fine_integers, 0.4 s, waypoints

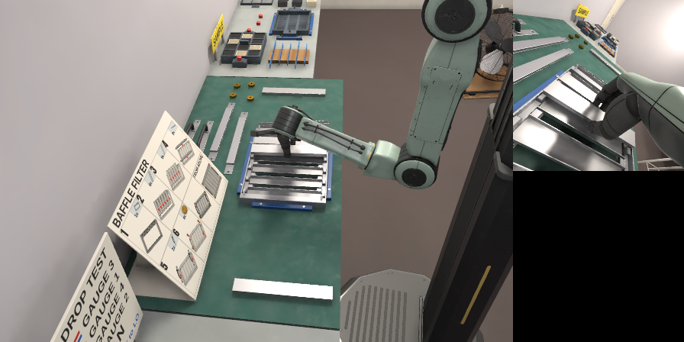R 455 -185 41, 0 -12 -99, 13 -98 12, 31, tips 20 32 148, 31 81 150, 8 82 149, -13 51 67. Base. Camera 194 909 976, 24 -70 -67, -96 -27 -6
45492,-18517,4051,30120,1893,-98,3060,1953,3160,14830,3090,8109,15023,762,8153,14923,-1340,5069,6730,0,0,0

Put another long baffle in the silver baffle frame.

45278,-18503,3212,30115,1990,446,1565,2165,5044,14308,2979,7059,14760,730,7357,14632,-1337,5072,6723,9,0,-2
